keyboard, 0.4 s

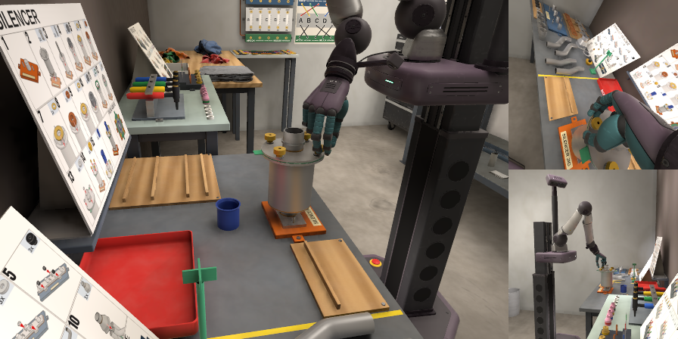R 161 268 701, 0 100 0, -55 0 -84, 31, tips 15 25 124, 24 68 125, 7 73 126, -10 40 66, -21 39 59. Base. Camera 469, 1 42 91, 100 -2 0

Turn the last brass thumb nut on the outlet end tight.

> a23 f1 s29 x4 thumb -2 -1 0 index 0 -1 0 middle 0 -2 -1
